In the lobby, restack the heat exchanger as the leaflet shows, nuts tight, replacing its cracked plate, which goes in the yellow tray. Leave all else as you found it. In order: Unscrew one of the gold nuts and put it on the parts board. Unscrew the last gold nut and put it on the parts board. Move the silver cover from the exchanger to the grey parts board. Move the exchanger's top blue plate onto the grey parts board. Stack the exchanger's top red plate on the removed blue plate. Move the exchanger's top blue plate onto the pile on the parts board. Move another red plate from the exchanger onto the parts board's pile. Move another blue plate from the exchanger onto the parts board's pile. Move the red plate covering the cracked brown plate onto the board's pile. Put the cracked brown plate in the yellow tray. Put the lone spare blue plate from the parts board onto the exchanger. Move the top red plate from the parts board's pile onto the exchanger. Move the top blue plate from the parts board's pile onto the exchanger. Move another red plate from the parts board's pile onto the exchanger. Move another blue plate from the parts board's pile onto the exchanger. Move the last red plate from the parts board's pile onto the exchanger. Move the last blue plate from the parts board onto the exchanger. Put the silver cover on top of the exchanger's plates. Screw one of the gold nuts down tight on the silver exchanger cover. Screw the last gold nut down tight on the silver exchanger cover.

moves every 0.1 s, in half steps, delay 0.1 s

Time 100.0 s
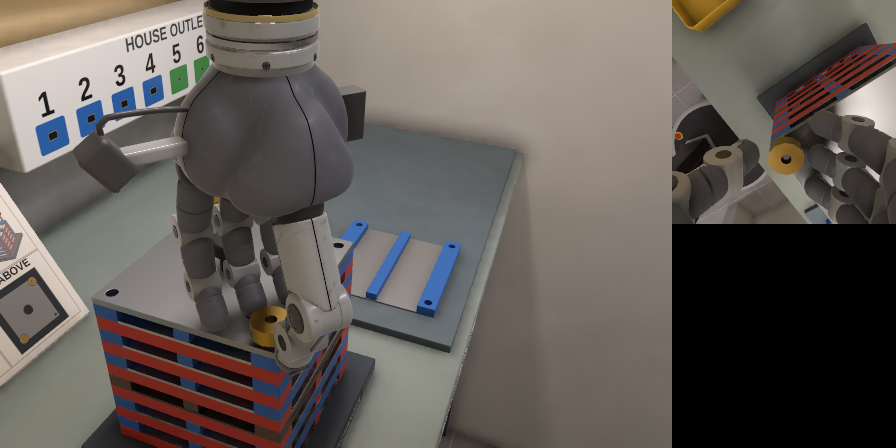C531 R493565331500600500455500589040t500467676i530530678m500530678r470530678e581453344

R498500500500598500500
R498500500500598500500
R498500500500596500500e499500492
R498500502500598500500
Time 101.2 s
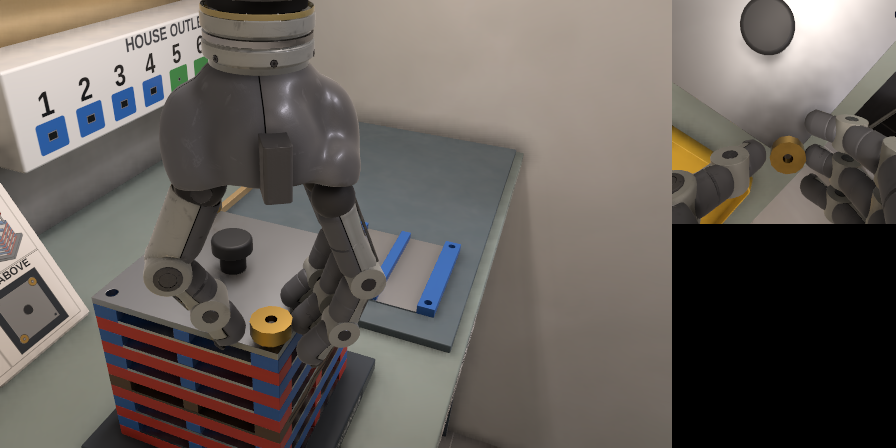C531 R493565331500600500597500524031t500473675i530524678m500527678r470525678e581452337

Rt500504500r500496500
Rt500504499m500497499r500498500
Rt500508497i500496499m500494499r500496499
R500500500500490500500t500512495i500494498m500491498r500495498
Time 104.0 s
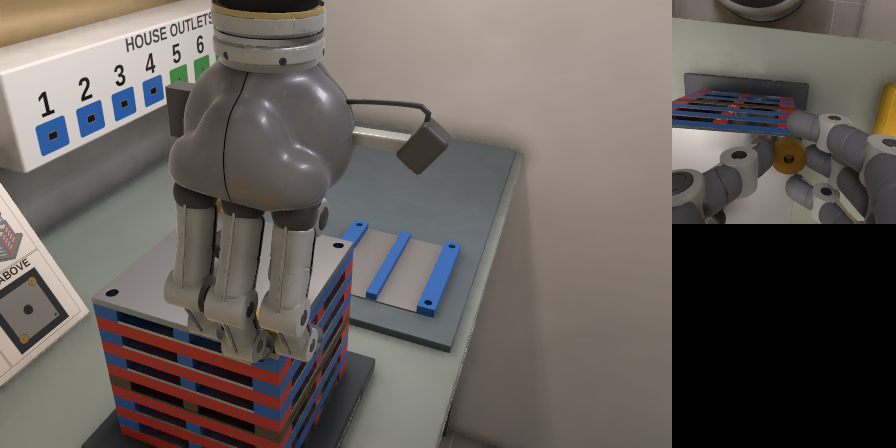C531 R493565332500600500487500401023t500480675i530511675m500526678r470513676e580457360

R496500496500396498500t500511496m500488497
R498500496500398500500
R499500494500398500500
R499500494500402500500t500508498m500492498
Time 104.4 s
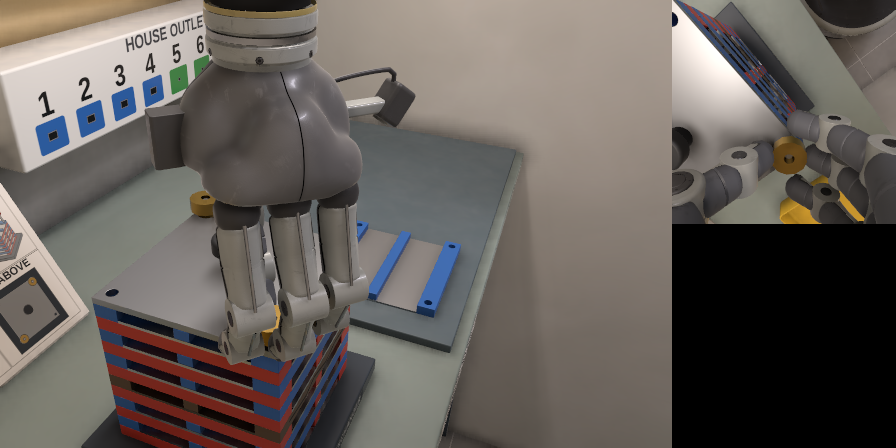C531 R493565332500600500554500416023t500480675i530511675m500526678r470513676e579459365

R500500496500420500500t500503499m500498499
R502500496500448500500t500499500i500501500m500501500r500501500
R502502496500496500500t500498500i500503500m500502500r500503500e497504506
R502502498500542500500t500497499i500504500m500504500r500504500e501498494
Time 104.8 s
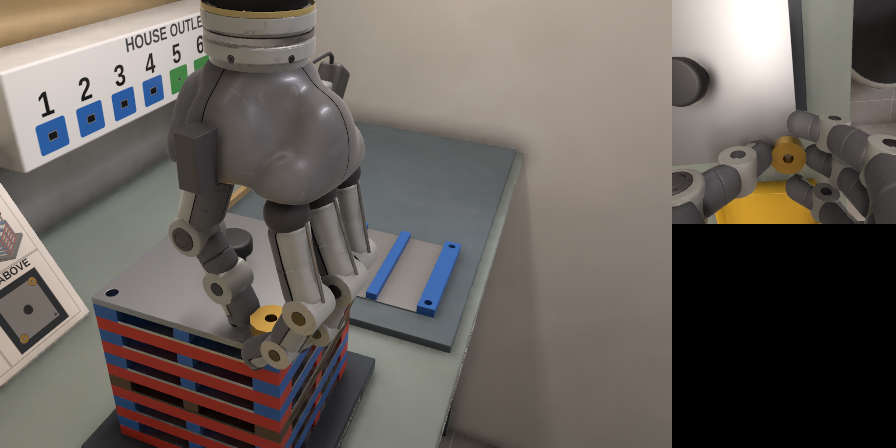C531 R493565332500600500588500452025t500478675i530511675m500527678r470513676e578462370

R502500500500576500500t500496500i500506501m500505500r500506501
R502500500500596500500t500491500i500514502m500506500r500512502
R502498500500602500500t500490500i500514502m500502499r500512501
R504498500500602500500t500493500i500511502m500499500r500510501
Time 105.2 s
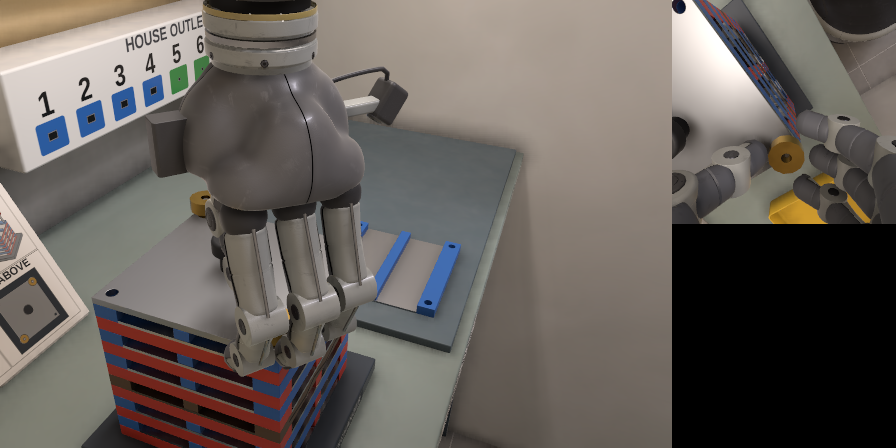C531 R493565332500600500535500406039t500471675i530524677m500533678r470524677e579459364

R502500500500602500500i500506501
R502500500500602500500m500498500
R502500500500602500500t500500501
R502498500500602500500e504490478
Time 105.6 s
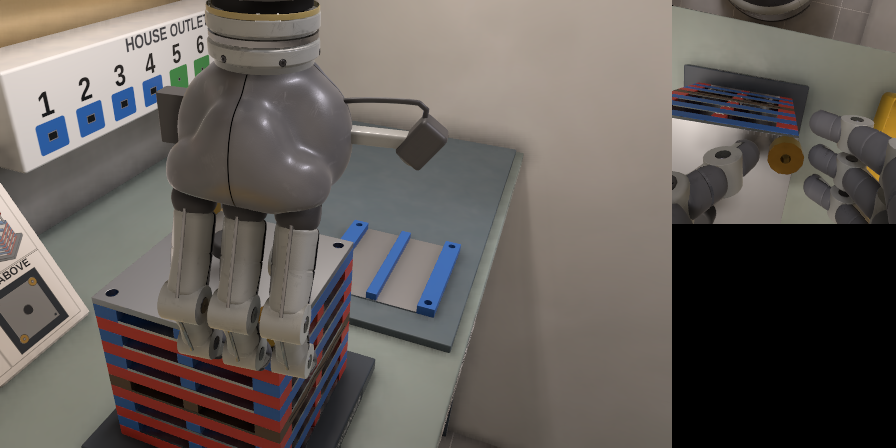C531 R493565332500600500467500406040t500467675i530529678m500531678r470529677e580457359

R502500498500602500500
R502500498500602500500
R502500498500602500500
R502500498500602500500
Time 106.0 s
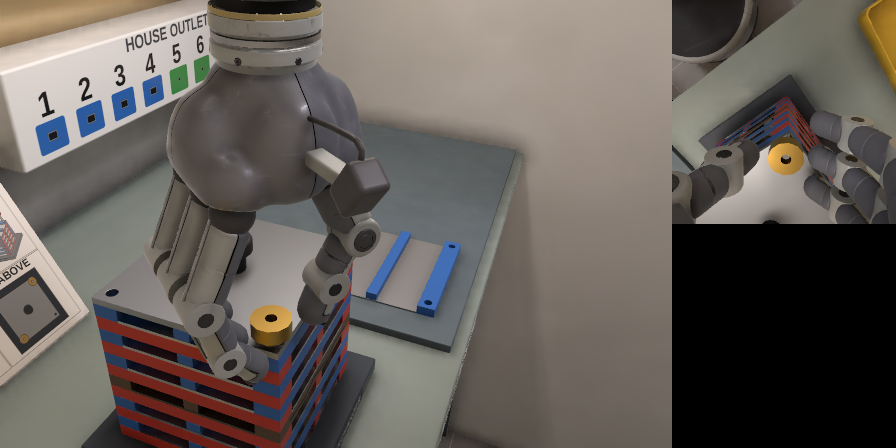C531 R494565331500600500406500466040t500467676i530529678m500530678r470529677e581454352

R500498498500602500500
R500498498500602500500
R500500498500602500500
R500500498500604500500e501498486
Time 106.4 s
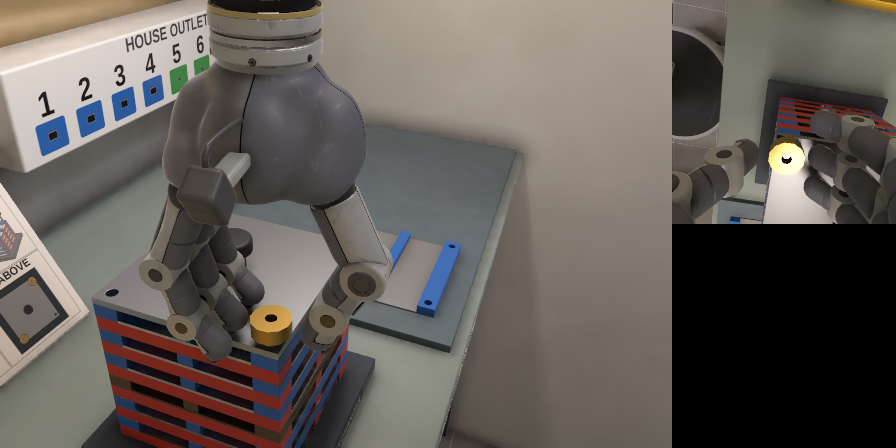C531 R494565331500600500406501535040t500467676i530529678m500530678r470529678e581453348

R498500498502604500500
R498500500502602500500
R498500498500600502500
R498500500500598502500
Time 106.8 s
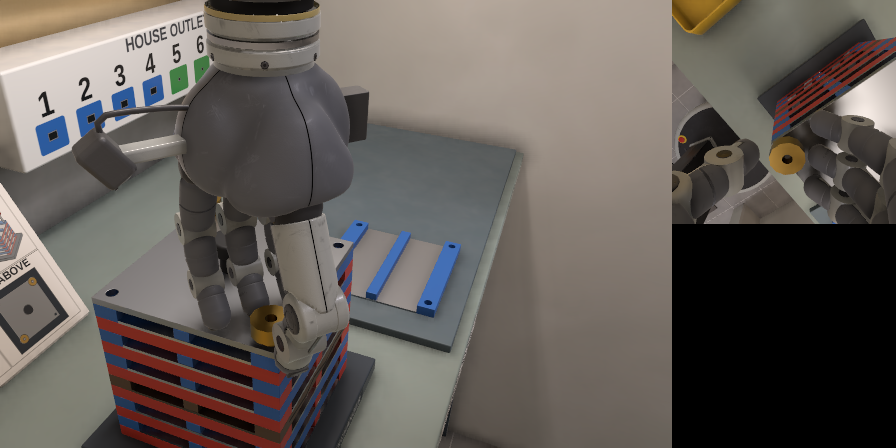C531 R493565331500600500459500591040t500467676i530529678m500530678r470529678e581453344

R498498500500596500500
R498498500500598500500
R498500500500598500500
R500500500500596500500
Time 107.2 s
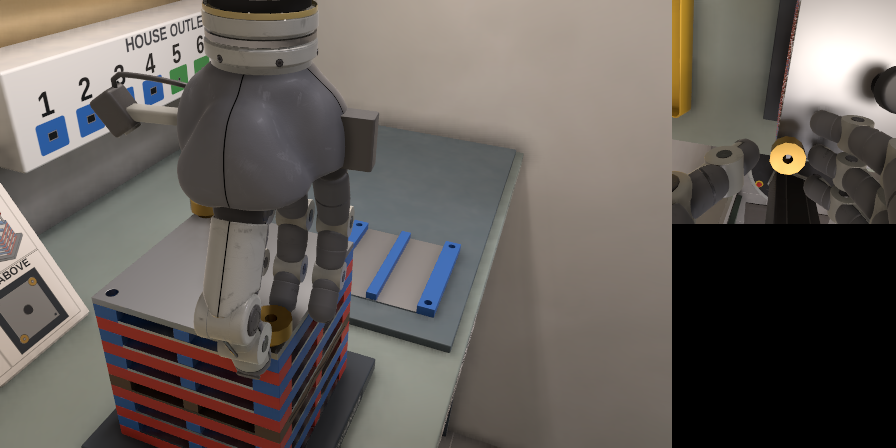C531 R493565331500600499542500591040t500467676i530529678m500530678r470529678e581452340

R498500502502598500500
R498500502500600500500t500503499i500498500m500498500r500499500
R500500502500586500500t500511499i500490500m500489500r500490500
R500500502500564500500t500504499i500499500m500499500r500499500e500500498
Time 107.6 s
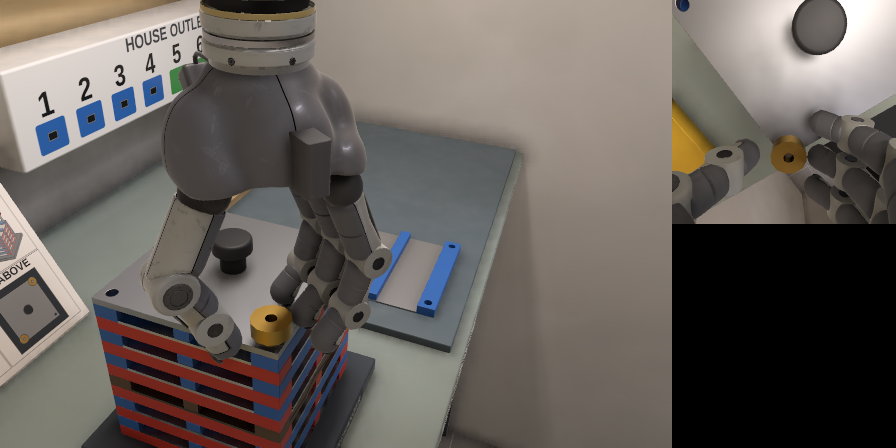C531 R493565331500600500589500546038t500468676i530529678m500529678r470529678e581452337

R500500500500536500500t500501500i500499500m500499500r500500501
Rt500504500i500496500m500500499r500496500
R500500500500502500500t500504500i500496500m500499500r500496500
Ri500496500r500495500
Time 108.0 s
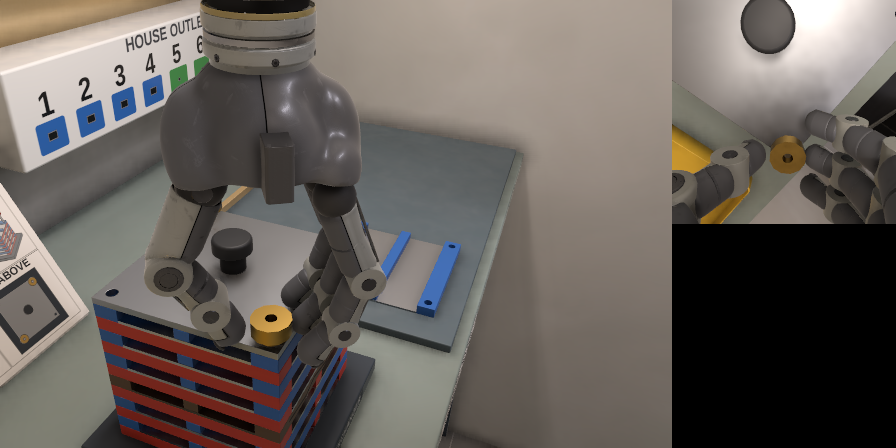C531 R493565331500600500597500525030t500474676i530524678m500527678r470524678e581452337

Rt500501500i500500501r500499500
Rt500505498i500498499m500496499r500497499
Rt500510496i500494498m500493498r500495498
R500500500500496500500t500513496i500492498m500491498r500493498
R500500498500476500500t500512496m500492498
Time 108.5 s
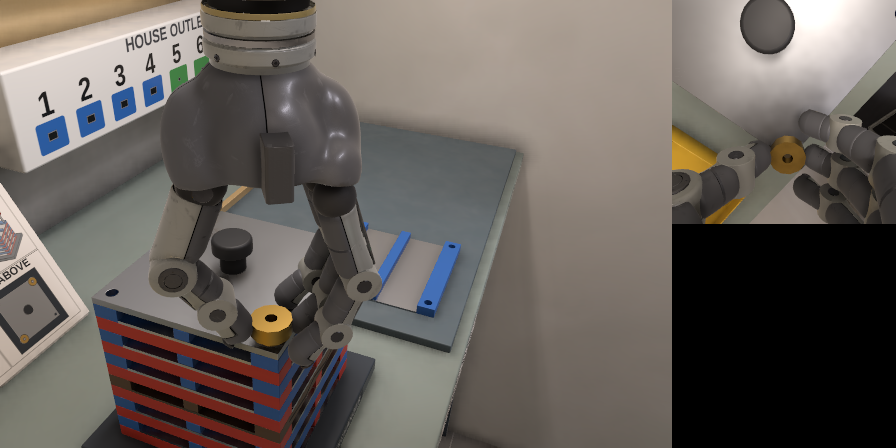C531 R492565331500600500597500526023t500479674i530517677m500526678r470518676e581452337

R502498498500452500500m500491497
R504498498500426500500i500498499m500489497r500497499
R504498498500408500500
R504498500500400500500
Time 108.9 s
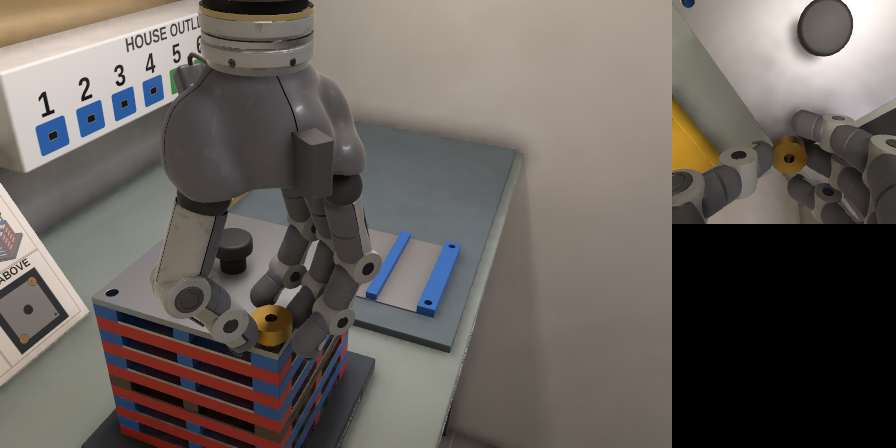C531 R493565331500600500577500564023t500480674i530514676m500526678r470514676e581452338

R504498500500400500500i500499500r500499500
R504498500500402500500
R502498502500402500500
R502498502498402500500t500511496e500502522
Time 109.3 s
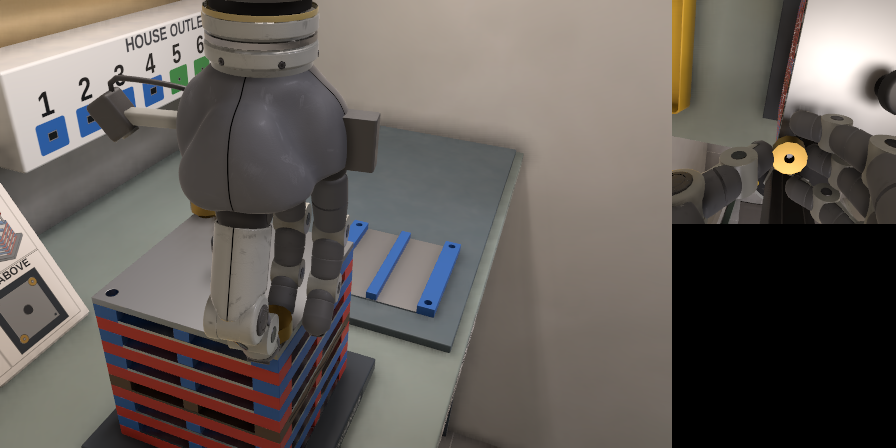C531 R493565330500600500502500600023t500480674i530513676m500526678r470513675e581452341

R502498502498402500500
R502498502500402500500m500488497
R500500502500402500500
R500500502498402500500
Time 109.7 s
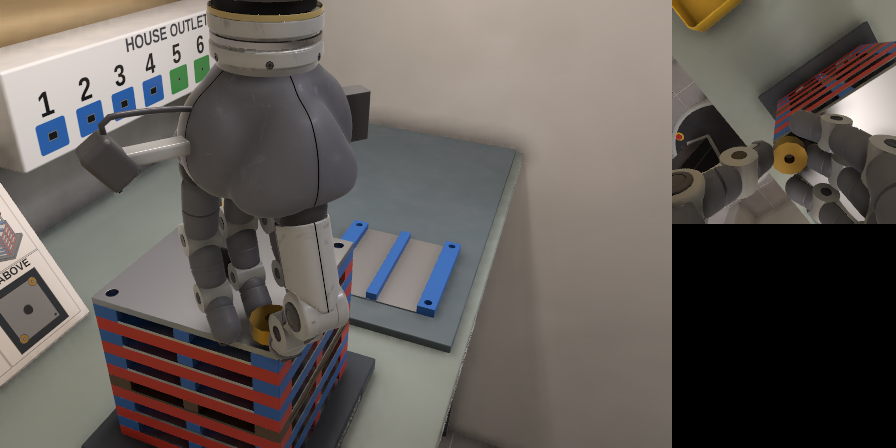C531 R494565330500600500440500580023t500481674i530513676m500527678r470513675e581452344

R500498504498398500500
R498500502500398500500
R498500502500398500500e498506526
R498498502498396500500
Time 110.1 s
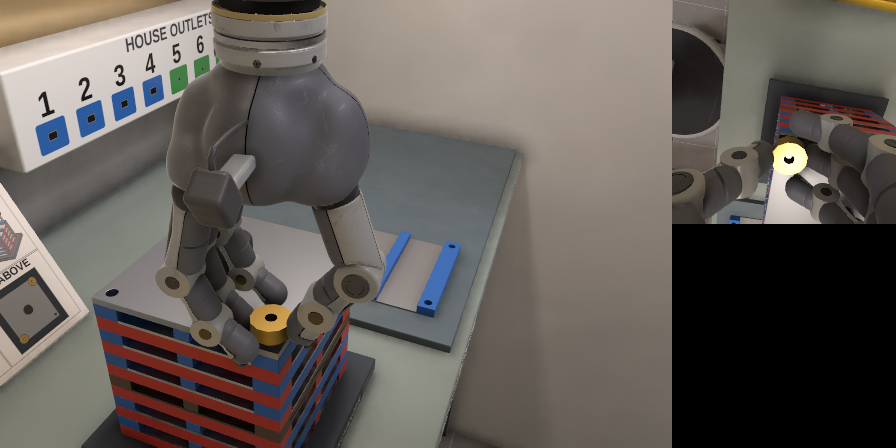C531 R494565331500600500400500505023t500480675i530513676m500526678r470513675e581453350

R496500502498396500500
R496500500500398500500
R496500498500398500500
R496500498500396500500
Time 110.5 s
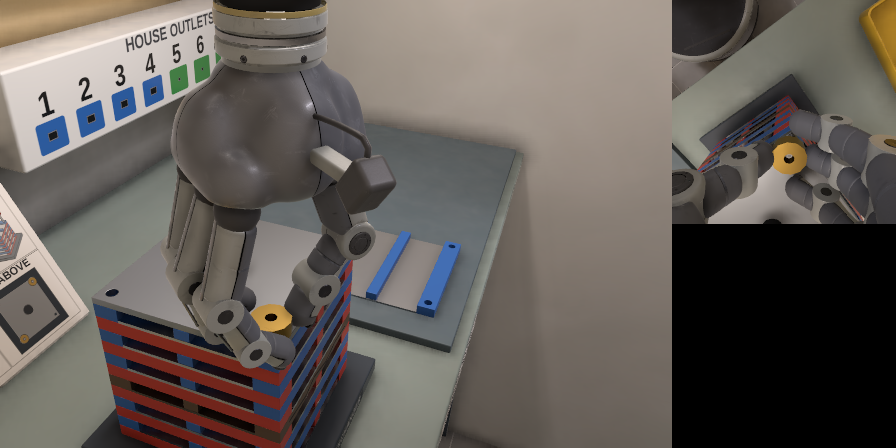C531 R494565332500600500420500440023t500480675i530513676m500526678r470513675e581454353

R496500498500396500500
R496500496500396500500t500511496e491514533
R496500496500398498500
R498500496500398498500
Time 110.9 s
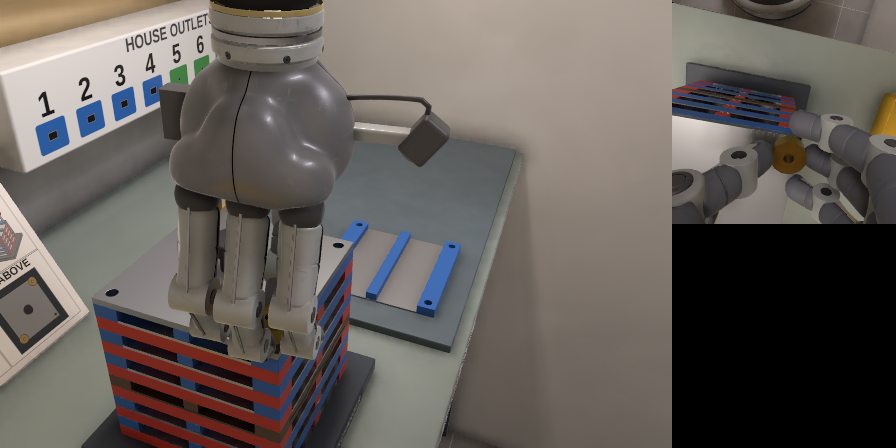C531 R493565332500600500497500400023t500480675i530513676m500526678r470513675e580457361

R499500494500396500500i500499500
R499500494500396500500
R500500496500398500500t500511496
R500500496500412500500t500505498m500495499
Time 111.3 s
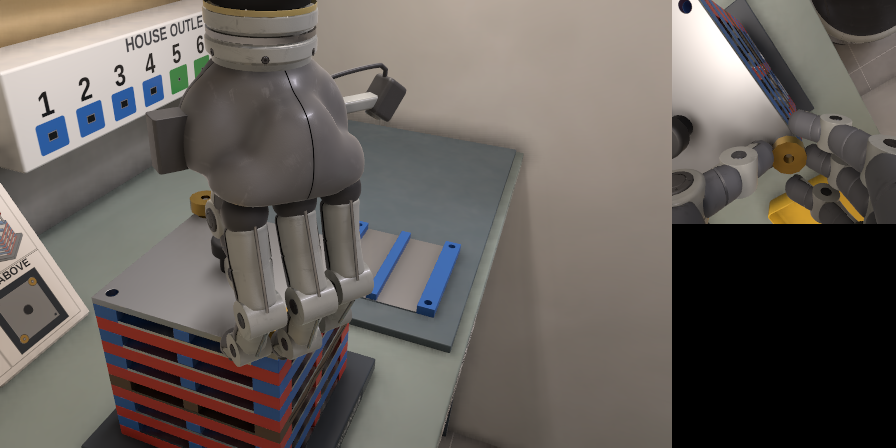C531 R493565332499600500570501428023t500480675i530512676m500526678r470513675e578460367

R500500496500430498500t500499500i500501500m500500501
R502500496500472498500t500498500i500503500m500502500r500502500
R502500498500520500500t500497500i500504500m500503500r500503500e502500500
R502500498500560500500t500497500i500505500m500504499r500505500
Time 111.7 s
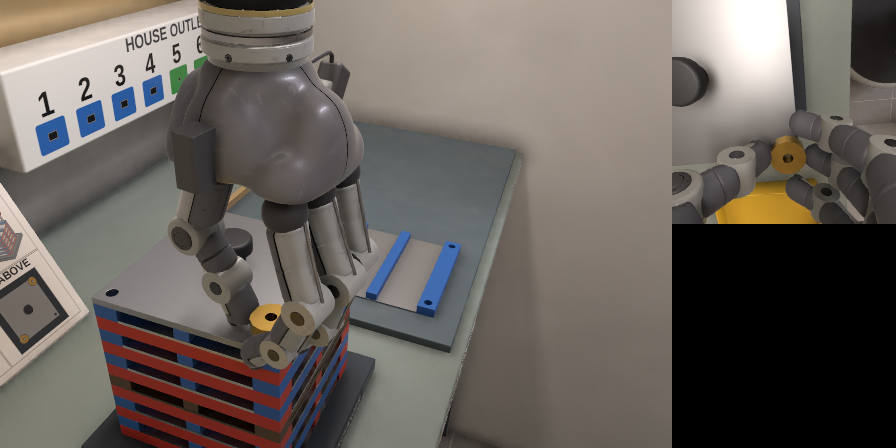C531 R493565332500600500584500445027t500477675i530514675m500528679r470514675e578462369

R502500500500588500500t500492500i500512501m500507499r500512501
R502500500500600500500t500491500i500513502m500504500r500512502
R504500500500602500500t500491500i500511502m500499500r500511502
R504500502500602500500t500496500m500498500
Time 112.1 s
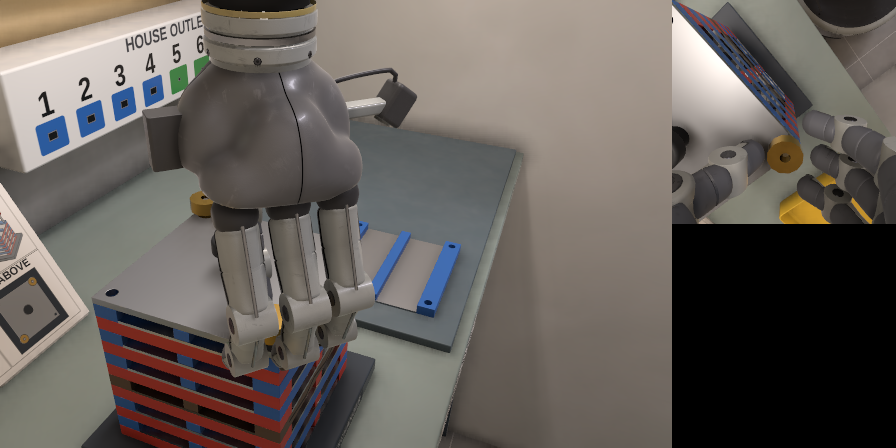C531 R493565331500600500535500406040t500470675i530525677m500533678r470525677e579459365

R502500502500602500500i500503501
R502498500500602500500m500499500r500502501
R502498498502602500500e506490476
R502500498502602500500i500501500
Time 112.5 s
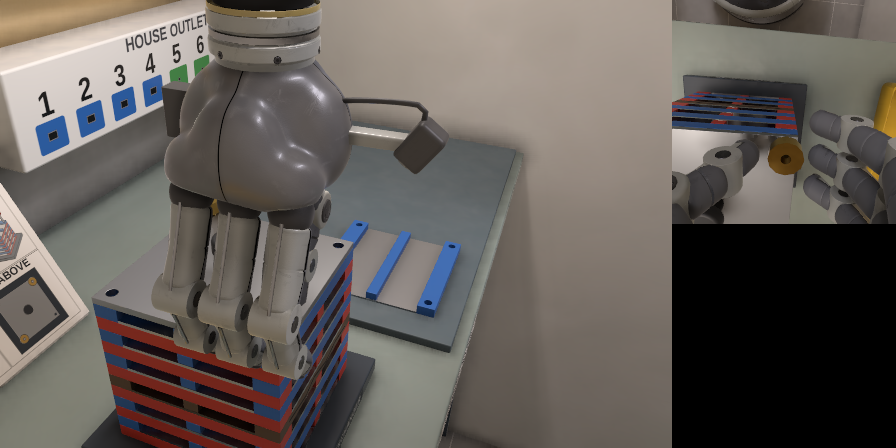C531 R494565332500600500449500414040t500467675i530529678m500530678r470530678e580456357

R502500500500602500500
R502498498500602502500
R502500498500602502500
R500500498500602500500
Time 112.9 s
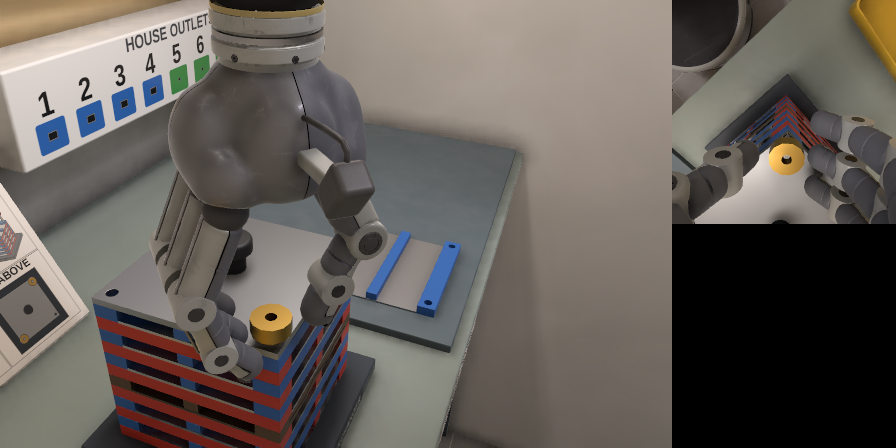C531 R494565331500600500406500466040t500467675i530530678m500530678r470530678e581454352

R500500498500602500500
R500500498500602500500
R500498498500602500500
R498500500500602500500
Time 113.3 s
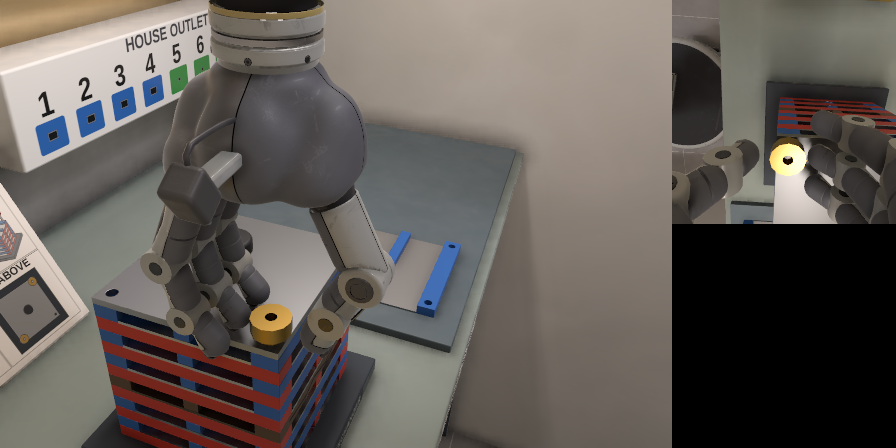C531 R494565331500600500415500552040t500467675i530530678m500530678r470530678e581453346

R498500500500600500500
R498500498500598500500e501498490
R498498498500596500500
R498500500502596500500
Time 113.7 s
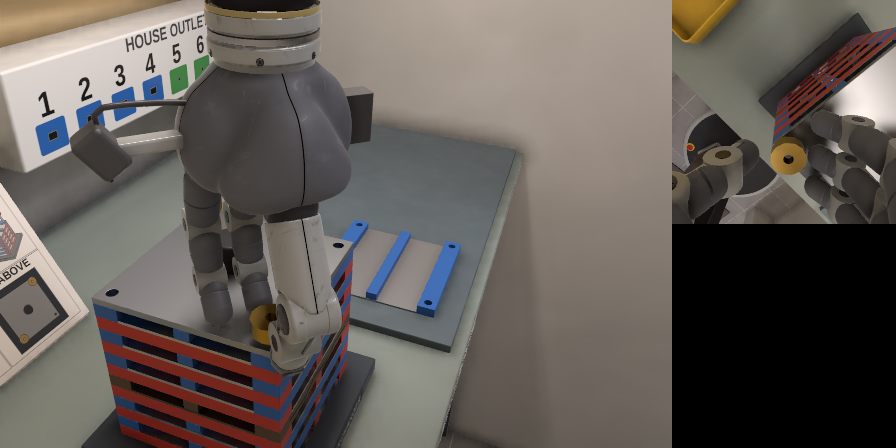C531 R494565330501600499466501594040t500467675i530530678m500530678r470530678e581453344

R498500500502598500500
R498500500500598502500
R498498502500598502500
R500500502500598500500
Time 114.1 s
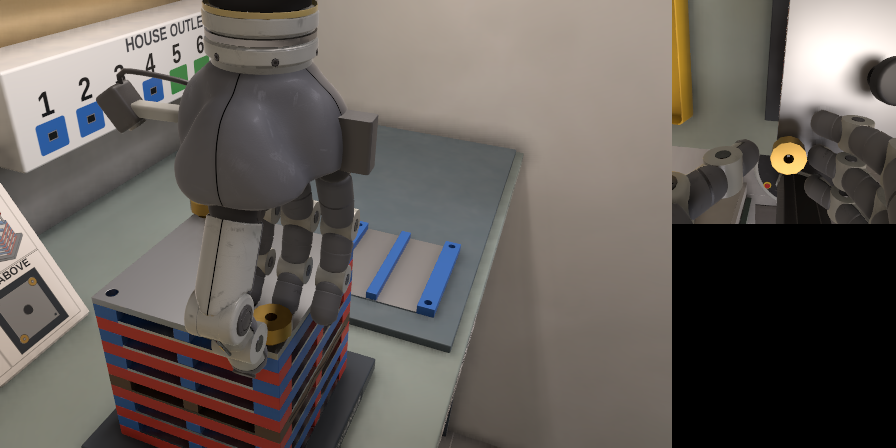C531 R493565331500600500549500587040t500467675i530530678m500530678r470530678e581452340

R498500502500598500500
R498500502500594500500t500505501i500494500m500494500r500494500
R500500502500578500500t500511501i500489500m500489500r500489500
R500500500500554500500t500508500i500494500m500494500r500498500
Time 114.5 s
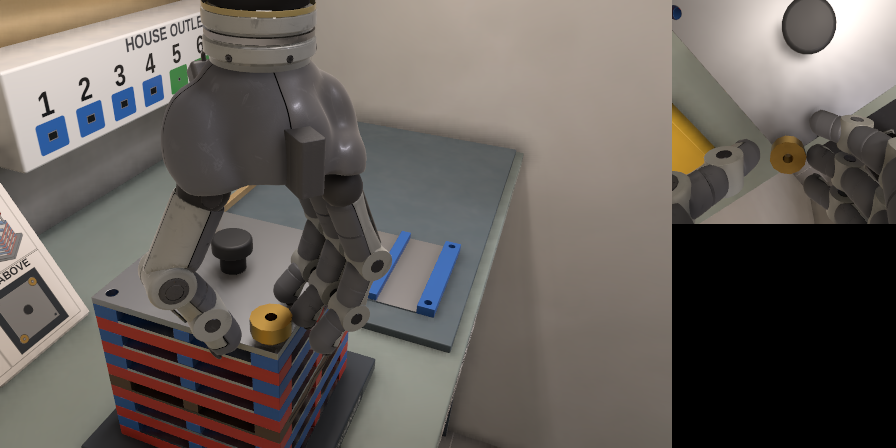C531 R493565331500600500593500536032t500471676i530525678m500526678r470526678e581452337

R500500500500526500500t500503498i500499499m500498499r500499499
Rt500504497i500500499m500497498r500499498
Rt500509496i500497498m500494497r500494498
Rm500493498
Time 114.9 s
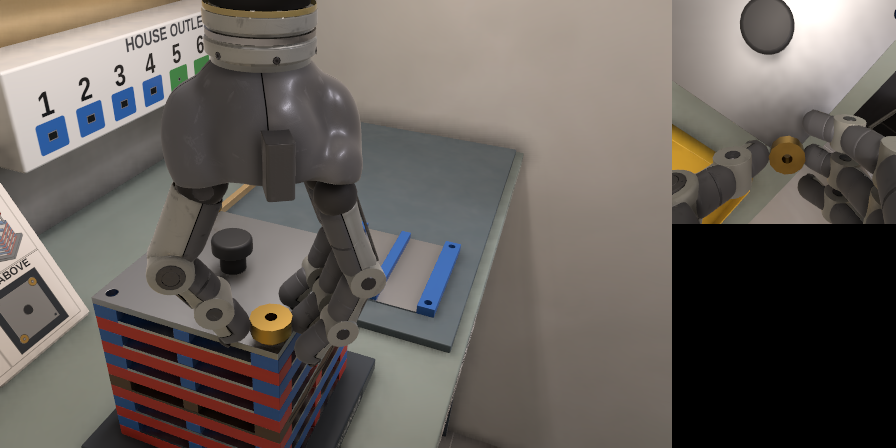C531 R493565331500600500597500525025t500477674i530522677m500525678r470522677e581452336

R500498498500494500500t500509497i500494499m500491498r500494499
R500498498500472500500m500490498
R502498498500446500500t500508498r500496500e499500514
R502498498500422500500t500508498i500498500m500488497r500497500
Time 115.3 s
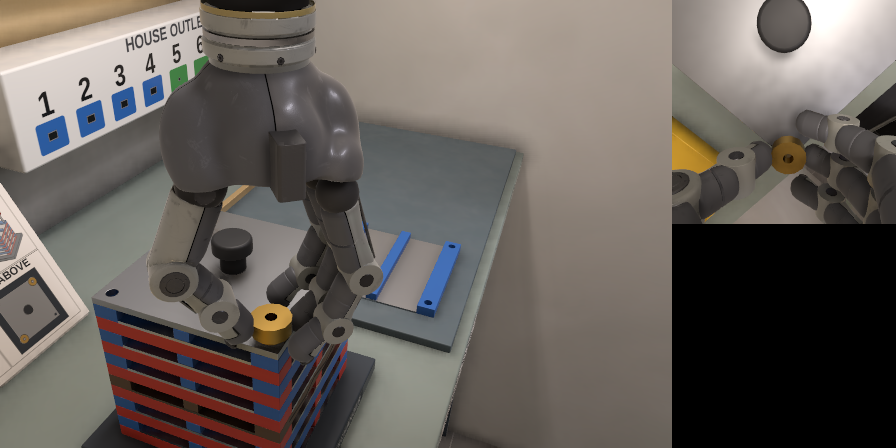C531 R493565331500600500589500545023t500479674i530517676m500525678r470517676e581452338

R502498498500406500500t500509498i500498500
R502500498500402500500i500498500m500487497r500498500
R502500498500402500500t500510497i500498500r500498500
R504500500500402500500i500498500m500485496
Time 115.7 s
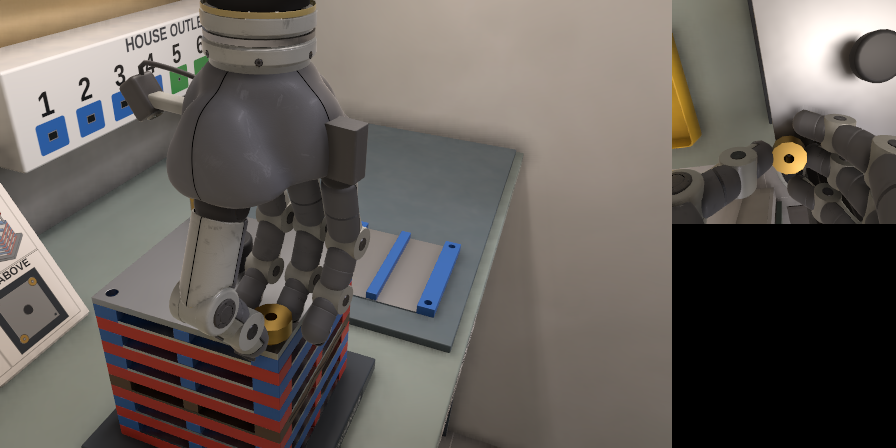C531 R493565330500600500535500593023t500480674i530515676m500526679r470514676e581452340

R504500500500402500500i500498500r500498500
R502500502500402500500
R502500502498402500500
R502500502498402500500
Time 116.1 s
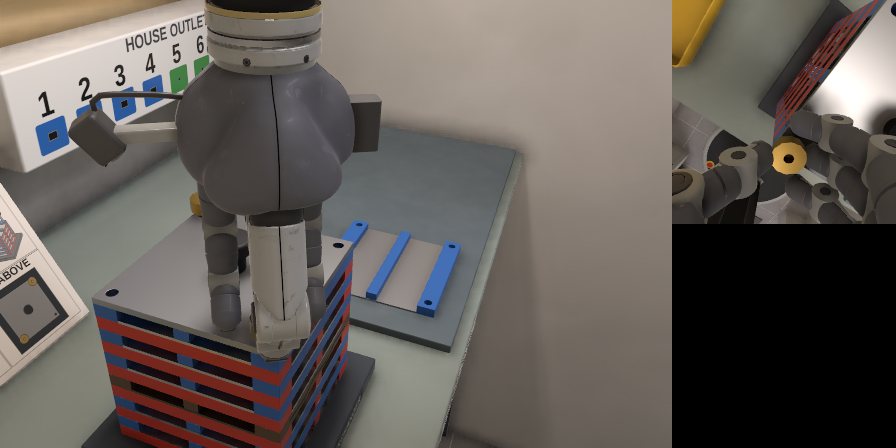C531 R494565330500600500461500592022t500480674i530513676m500526679r470512676e582452343

R500500502500402500500e500504522
R500500502500400500500
R500500502500398500500
R500500502500398500500
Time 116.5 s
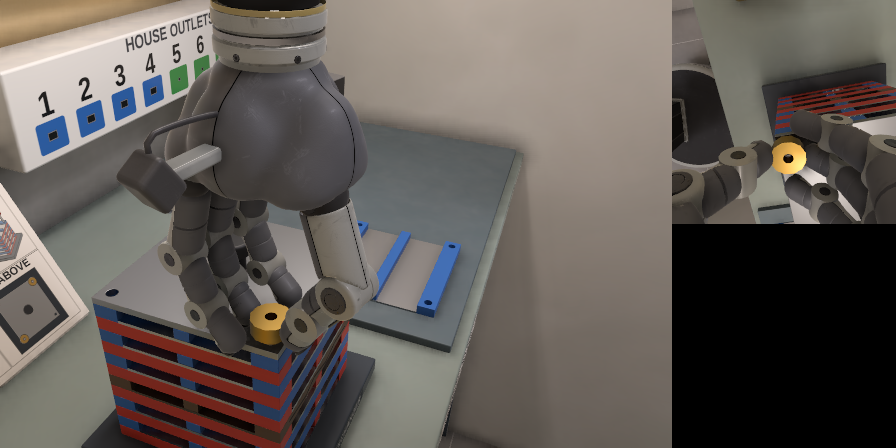C531 R494564331500600500408500539022t500480675i530513676m500525679r470512676e582453347

R498500502500398498500m500486496
R498502500498396498500t500509497
R498502500498396500500
R498500500500398500500e497508530
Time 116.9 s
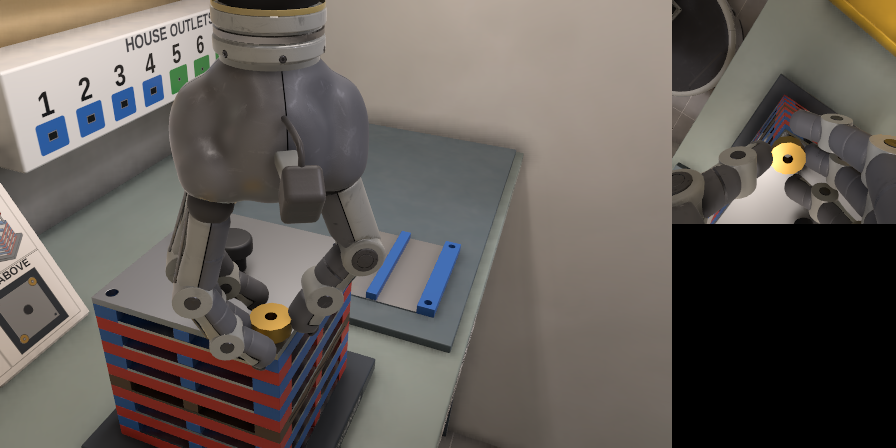C531 R494564332500600500408500462022t500479675i530513676m500525679r470512676e581454352

R498502500500398500500
R498502500500396498500t500509497i500501500r500501500
R498502498500396498500
R498502498500398500500t500508497m500487496
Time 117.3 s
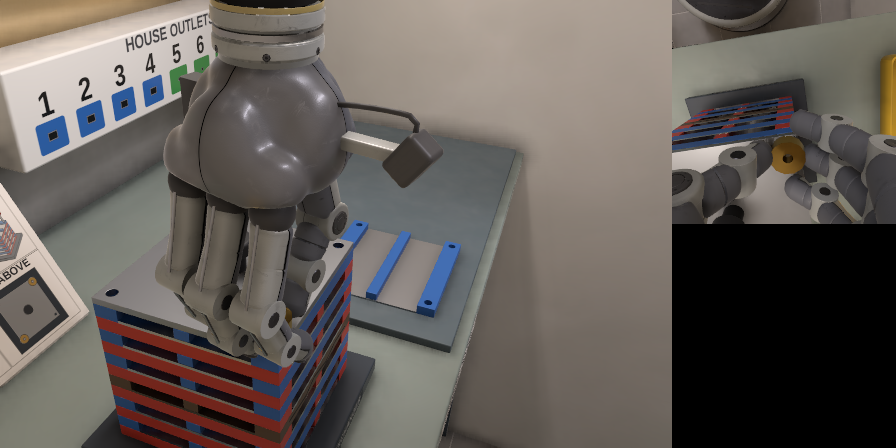C531 R494564332500600500463500407023t500479675i530514676m500525679r470513676e580456358

R498502498498398500500t500509497m500487497
R498502498500398500500
R498502498500396500500t500511496i500499500m500487496r500499500
R498502496500396498500e489520535
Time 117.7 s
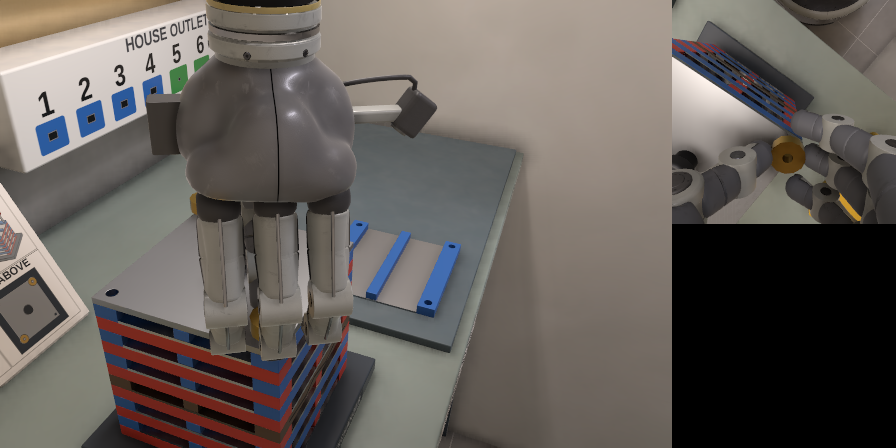C531 R493564332499600500531500405023t500479675i530514676m500525679r470513676e580458362

R498502496500400498500t500510497
R500502496500416500500
R500502496500436500500t500509497i500501500r500501500
R500502498500462500500t500508498m500488497
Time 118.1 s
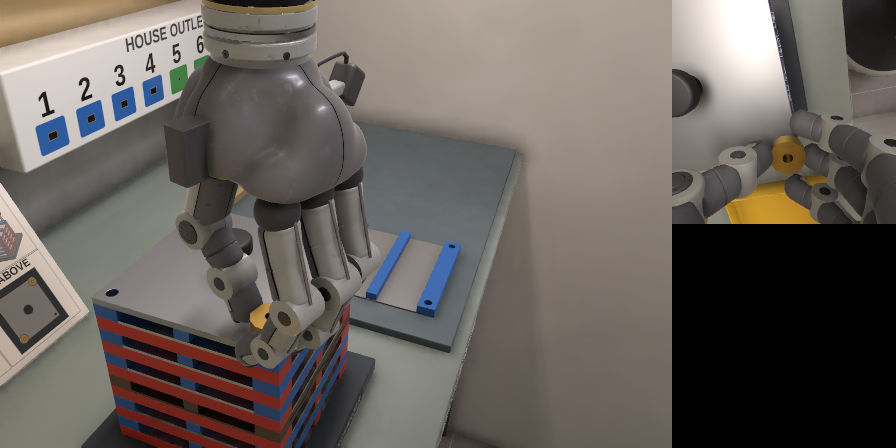C531 R493564332500600500587500451023t500479675i530513676m500525679r470512676e578462370

Rt500507498m500489497
Ri500501501m500488497
Rr500501501
Rt500506498
R502498498i500501500m500489497
